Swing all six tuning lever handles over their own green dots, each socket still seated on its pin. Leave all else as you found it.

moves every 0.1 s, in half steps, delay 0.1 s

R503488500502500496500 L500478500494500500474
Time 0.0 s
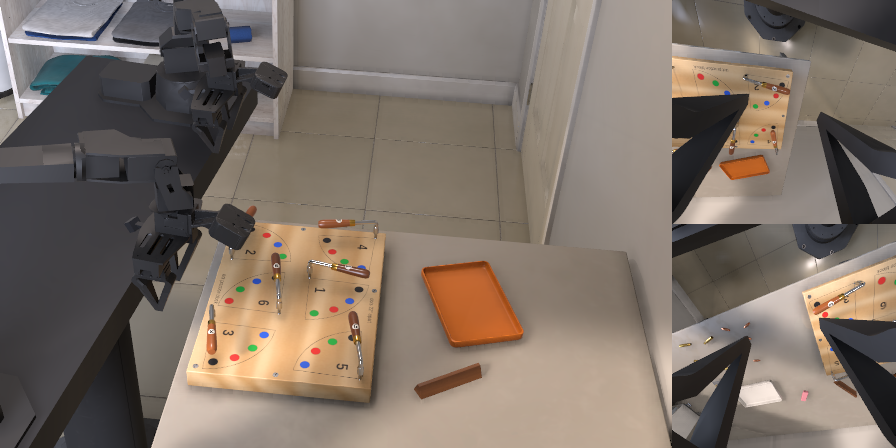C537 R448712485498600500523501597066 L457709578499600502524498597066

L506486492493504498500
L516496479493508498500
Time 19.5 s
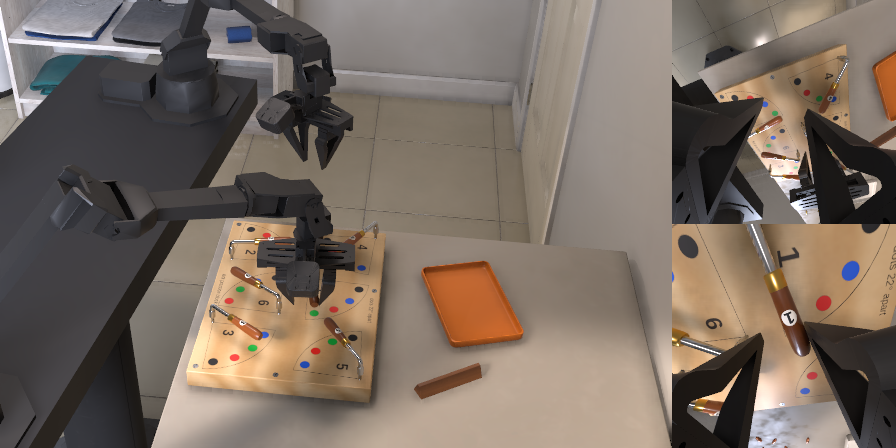C537 R494752526502600506600499494040 L495721579499599488578493437041

R510406496505496490500
R496380487
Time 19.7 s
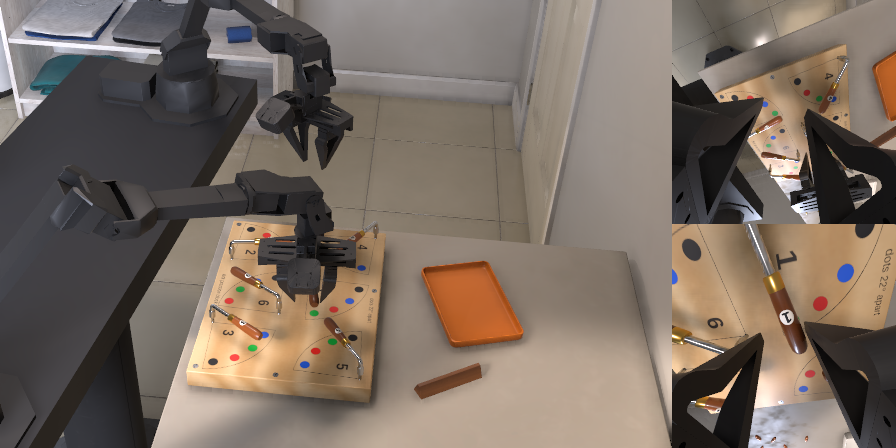C537 R494750526502600505600499495040 L495721579499599488578493437041

R475352476505498490500
R453340467505498493500
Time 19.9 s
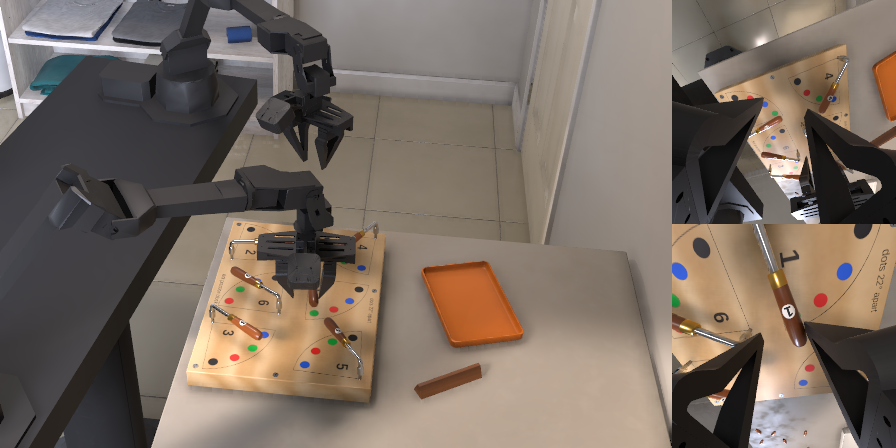C537 R493745525501600505600499496040 L495721579499599488578493437041

R434356458
R427378453502498496500
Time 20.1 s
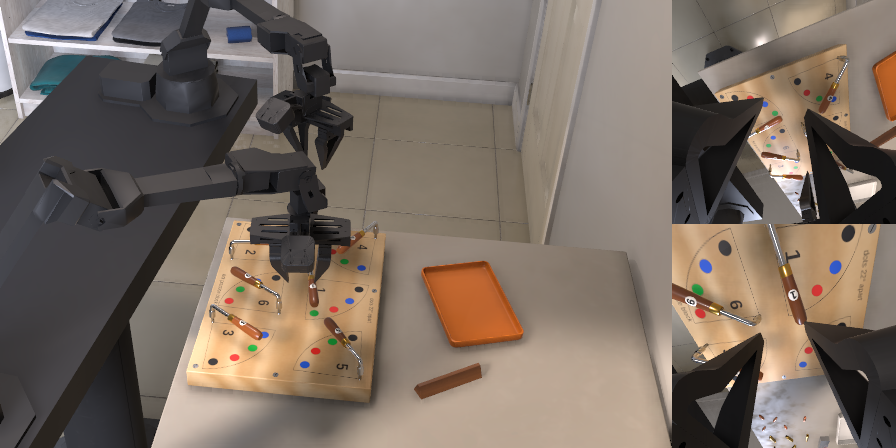C537 R489735523502600506600499497040 L495721579499599488578493437041

R434402458
R448420464
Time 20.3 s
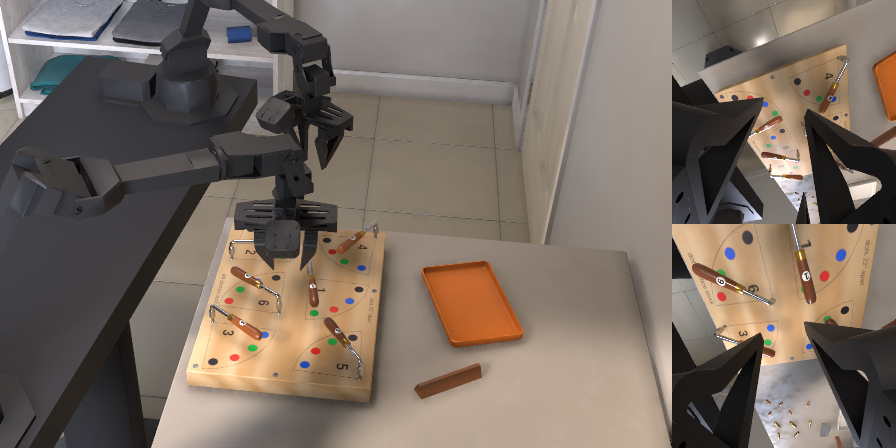C537 R483727520501600506600499497040 L495721579499599488578493437041

R464438473
R477450481503500494500
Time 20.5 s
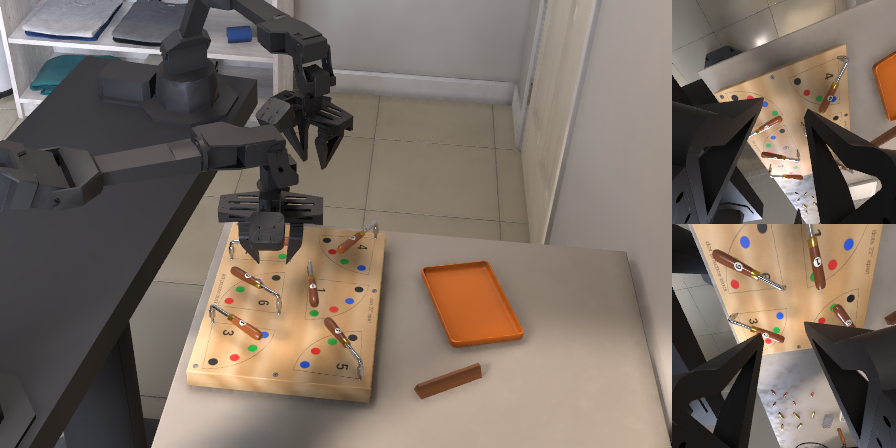C537 R479723518501600505600499498040 L495721579499599488578493437041

hold
hold
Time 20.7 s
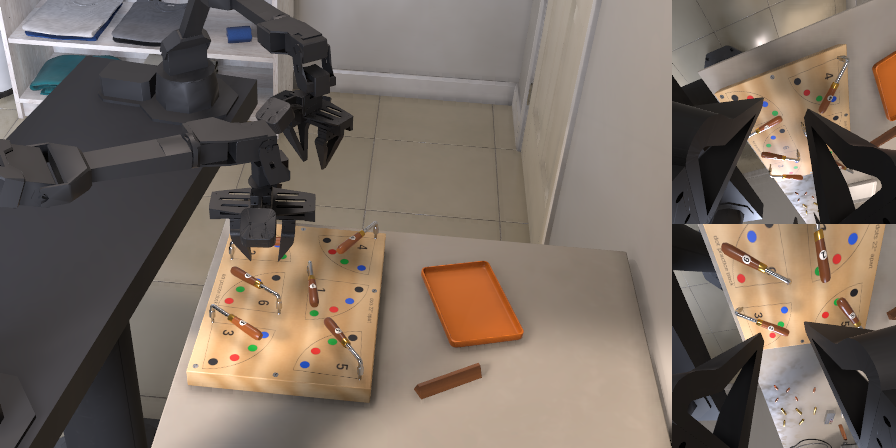C537 R477722517501600505600499498040 L495721579499599488578493437041

hold
hold
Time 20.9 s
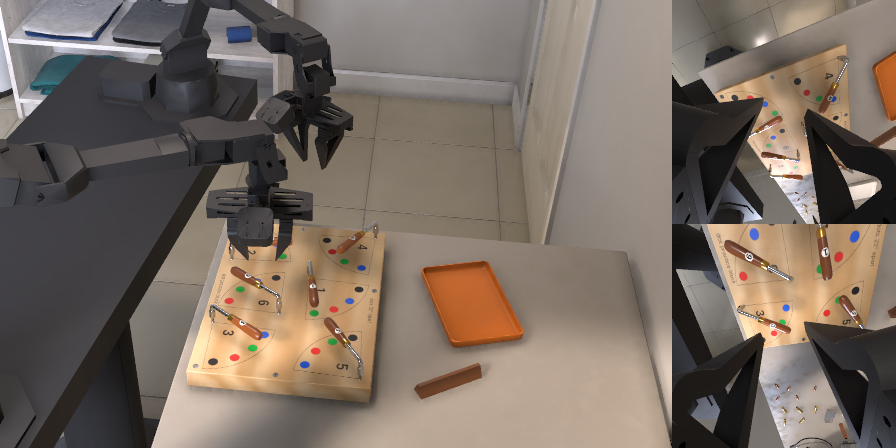C537 R477722516501600505600500498040 L495721579499599488578493437041

hold
hold
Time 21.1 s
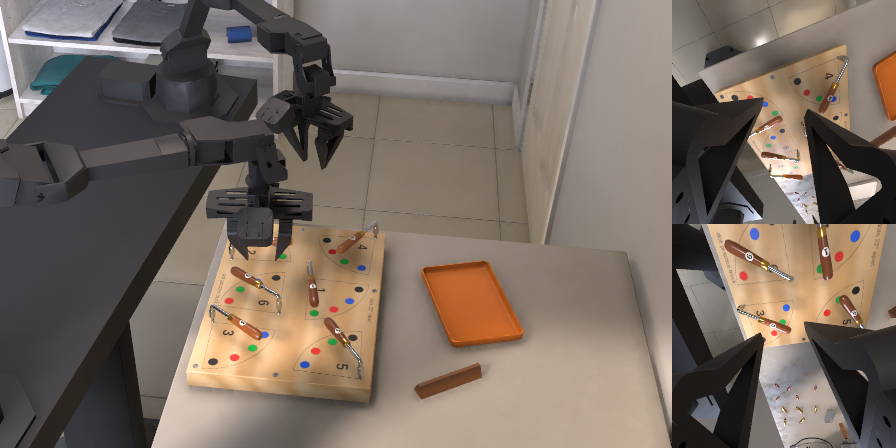C537 R477722516501600505600500498040 L495721579499599488578493437041

hold
hold
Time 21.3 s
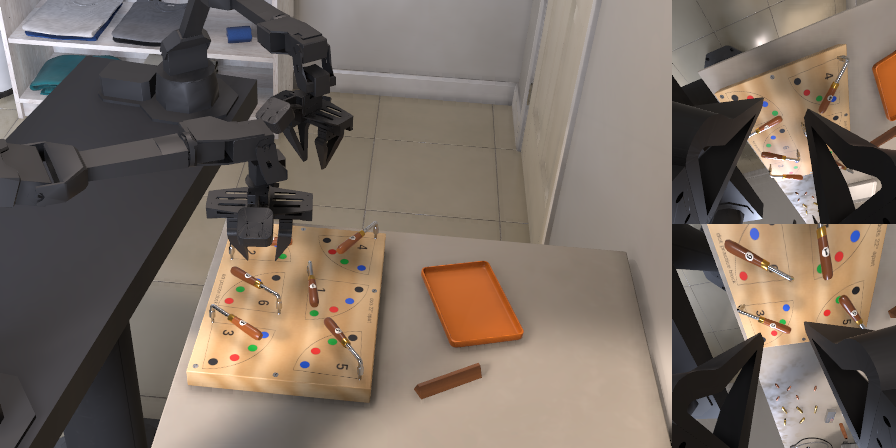C537 R477722516501600505600500498040 L495721579499599488578493437041

hold
hold
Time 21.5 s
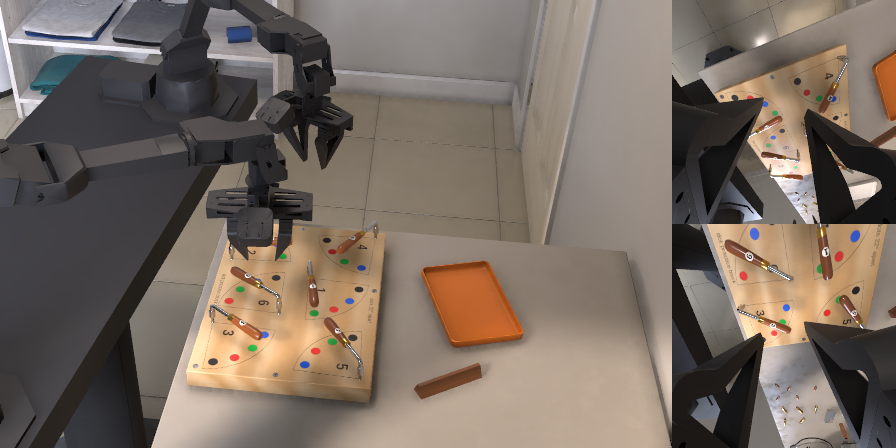C537 R477722516501600505600500498040 L495721579499599488578493437041

done
